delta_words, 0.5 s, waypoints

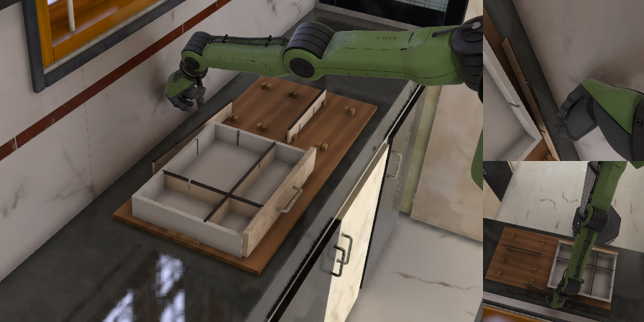R -68 896 1511, 42 81 42, -90 32 29, 14, tips 15 32 124, 21 61 125, 4 62 125, -12 62 122. Base. Camera 1017, 3 57 82, 100 -5 0

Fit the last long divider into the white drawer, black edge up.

R left 1 down 85t500500500i500500500m500500499r500500500
